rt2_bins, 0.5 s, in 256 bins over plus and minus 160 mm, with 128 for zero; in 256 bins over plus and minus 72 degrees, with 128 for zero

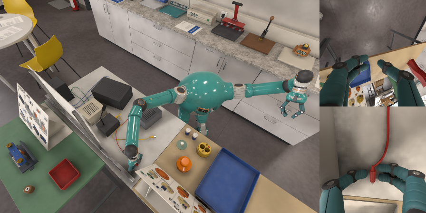R 529 -567 858, 1 1 -100, -83 55 0, 20, tips 0 -19 129, 12 18 130, -12 18 130. L 402 378 1159, 47 0 -88, 69 62 37, 20, tips 0 19 146, 12 -18 146, -12 -18 146. Base. Camera 850 -466 1931, -59 8 -81, 9 100 3

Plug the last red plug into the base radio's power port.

0 128 128 130 128 128 128 239 128 131 129 128 123 128 128 122 128 128 128 128 128 128 128 213 128 128 128 128 128 128 128 128 128 128 128 128
